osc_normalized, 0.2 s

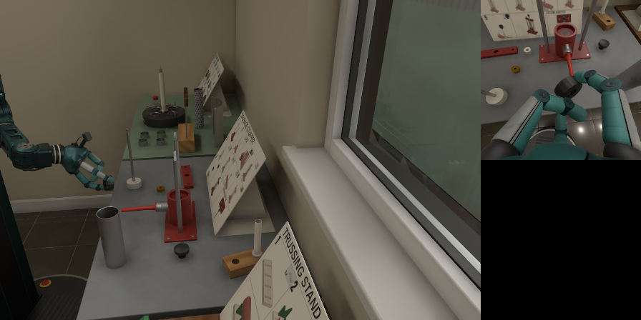R 424 -46 152, 81 7 -58, -20 -90 -40, 48, tips 0 29 107, 30 17 153, -29 17 153. Base. Camera 934 -1087 766, -8 89 -45, 100 9 1

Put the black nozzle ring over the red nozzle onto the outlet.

[0.038, -0.054, -0.154, 0.024, -0.173, -0.202, 0.55, 0.000, 0.000, 0.000, 0.000, 0.000, 0.000, 0.000, 0.000, 0.000, 0.000, 0.000, 0.000]
